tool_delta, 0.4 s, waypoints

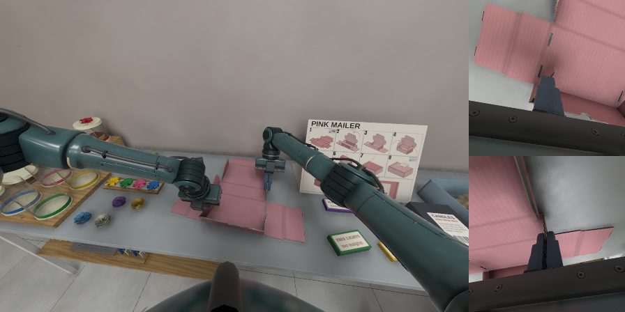R 132 486 422, -6 89 -45, 99 -2 -17, 3. L -91 446 316, 4 95 32, 99 1 -14, 0. Base. Camera 528, 0 61 79, 100 0 0

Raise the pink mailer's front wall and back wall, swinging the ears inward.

R500499504499500497497 L497497513500499500501 B500500500
